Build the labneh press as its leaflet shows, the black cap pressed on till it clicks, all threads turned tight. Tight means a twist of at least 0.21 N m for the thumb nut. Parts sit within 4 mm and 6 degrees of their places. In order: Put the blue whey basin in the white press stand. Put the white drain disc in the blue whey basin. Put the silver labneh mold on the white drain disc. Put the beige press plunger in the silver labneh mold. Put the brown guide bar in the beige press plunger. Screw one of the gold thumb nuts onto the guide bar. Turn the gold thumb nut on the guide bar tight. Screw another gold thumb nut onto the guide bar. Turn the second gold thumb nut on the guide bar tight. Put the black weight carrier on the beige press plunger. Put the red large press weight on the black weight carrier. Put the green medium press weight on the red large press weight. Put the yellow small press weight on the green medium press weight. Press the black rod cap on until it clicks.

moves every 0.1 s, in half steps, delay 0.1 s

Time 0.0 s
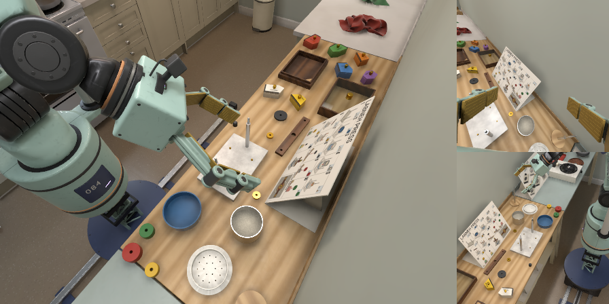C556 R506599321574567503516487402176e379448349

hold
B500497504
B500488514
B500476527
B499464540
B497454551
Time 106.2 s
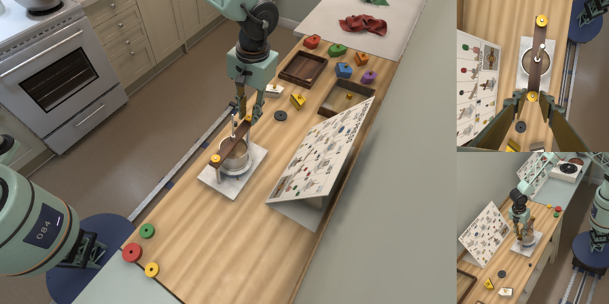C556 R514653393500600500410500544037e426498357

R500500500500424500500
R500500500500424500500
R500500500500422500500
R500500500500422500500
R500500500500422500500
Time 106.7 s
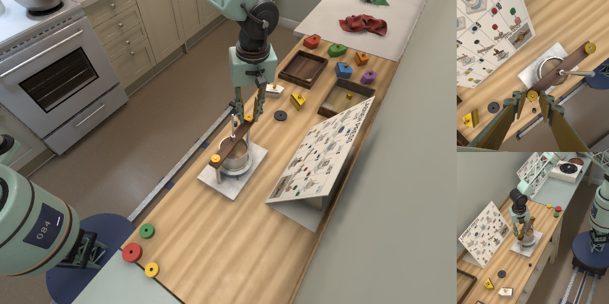C556 R514653393500600500404500470037e426498357

R500500500500422500500
R500500500500424500500
R500500500500424500500
R500500500500422500500
R500500500500422500500
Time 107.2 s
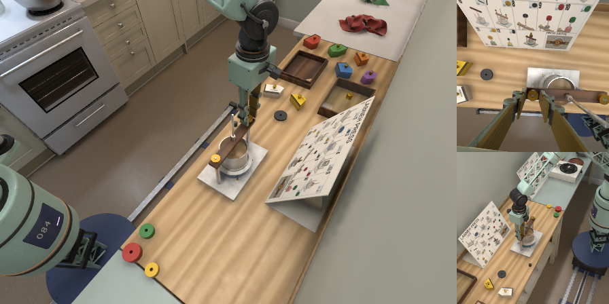C556 R514653393500600500451500413037e426498357

R500500500500424500500
R500500500502428500500
R500500500502452500500
hold
hold
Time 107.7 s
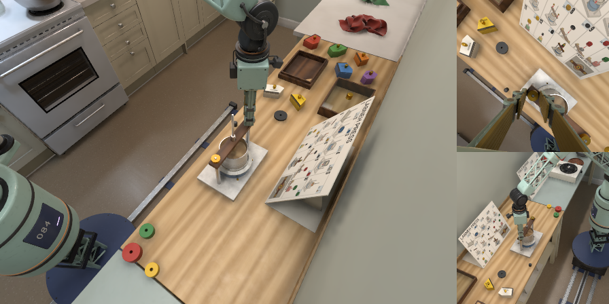C556 R514653393500600500500500400037e426498357

R500500500500500500482
hold
hold
hold
hold
hold
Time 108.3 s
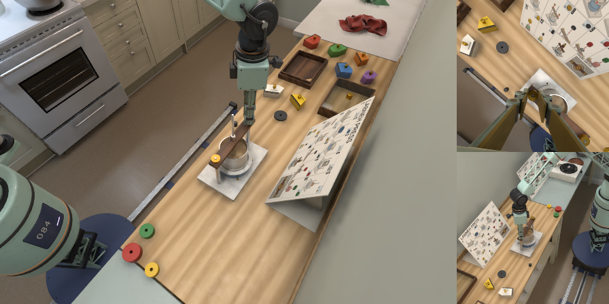C556 R513653393500600500500500400027e426498357

hold
R500500500500502500490
hold
R500500500500500500500
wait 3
R500500500500534500500
R500500500500566500500
R500500500500578500500
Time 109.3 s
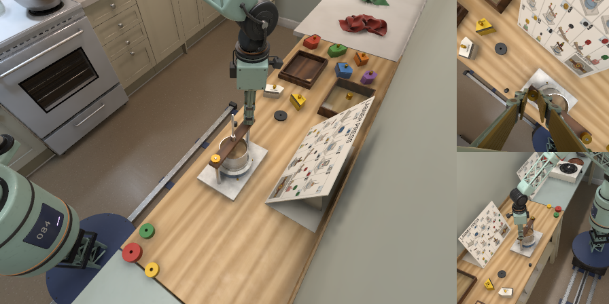C556 R513653393500600500482500402027e426498357

R500500500500578500500
R500500500500576500500
R500500500500578500500
R500500500500578500500
R500500500500576500500
